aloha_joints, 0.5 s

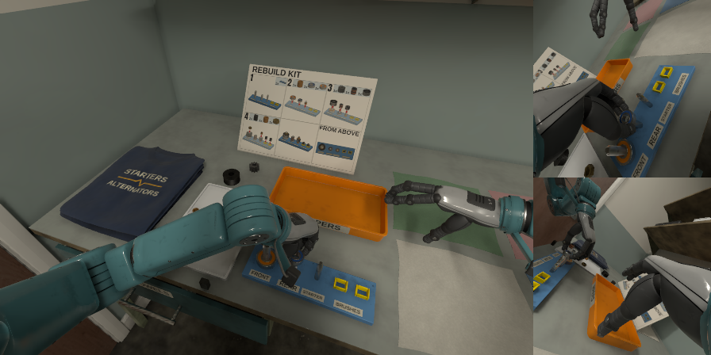R joints 109 34 -143 72 -143 -51 -127, 574 -132 139, 12 56 -82, 18 80 57, 96, tips 15 -12 123, 21 106 124, 4 106 125. L joints 42 26 -49 123 26 -89 35, 448 69 82, 0 0 -100, -89 45 0, 28, tips 15 -25 124, 21 -67 125, 4 -67 125. Torso joints 283. Base. Head 20 41. Camera 157 29 546, 71 26 -66, 34 -94 0
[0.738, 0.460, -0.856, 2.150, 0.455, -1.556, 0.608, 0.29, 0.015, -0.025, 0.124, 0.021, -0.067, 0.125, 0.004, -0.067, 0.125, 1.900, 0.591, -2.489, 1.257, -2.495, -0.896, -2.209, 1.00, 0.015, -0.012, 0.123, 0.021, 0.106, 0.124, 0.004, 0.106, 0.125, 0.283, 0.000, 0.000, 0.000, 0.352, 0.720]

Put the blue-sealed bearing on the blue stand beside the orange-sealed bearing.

[0.707, 0.470, -0.867, 2.124, 0.429, -1.504, 0.598, 0.13, 0.015, -0.038, 0.121, 0.021, -0.060, 0.123, 0.004, -0.062, 0.123, 1.900, 0.591, -2.489, 1.257, -2.495, -0.895, -2.210, 1.00, 0.015, -0.012, 0.123, 0.021, 0.106, 0.124, 0.004, 0.106, 0.125, 0.283, 0.000, 0.000, 0.000, 0.352, 0.720]
